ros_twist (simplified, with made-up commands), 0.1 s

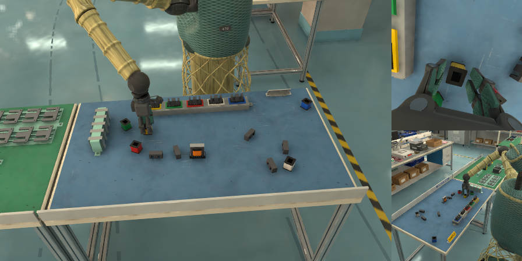R 613 -438 42, 1 0 -100, 99 -15 1, 55. Base. Camera 1687 -350 1027, -71 8 -70, 15 99 -4

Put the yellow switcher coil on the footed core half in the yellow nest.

twist: {linear: {x: 0.000, y: 0.000, z: 0.000}, angular: {x: 0.00, y: 0.00, z: 0.00}}
gripper: {position: 0.032}
cmd_vel: {linear: {x: 0.000, y: 0.000}, angular: {z: 0.00}}
